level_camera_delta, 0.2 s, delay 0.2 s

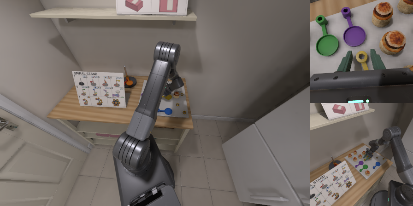R 41 691 686, -63 74 22, 34 0 94, 43. Base. Head -24 50. Camera 1578, 0 77 64, 100 0 0

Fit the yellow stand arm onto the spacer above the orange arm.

R501516500500501500500 B500500500 E500500
